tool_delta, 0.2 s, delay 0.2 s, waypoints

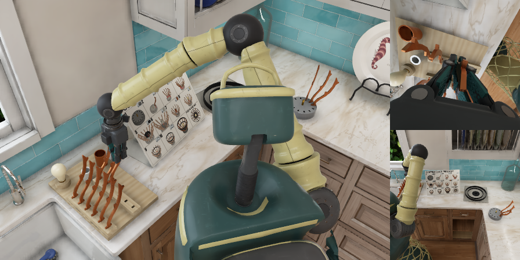R -268 949 921, 0 100 -1, 75 0 -66, 5. Base. Camera 1143, 1 66 75, 100 -1 0

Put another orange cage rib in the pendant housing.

R574523497500500500495 B500500500
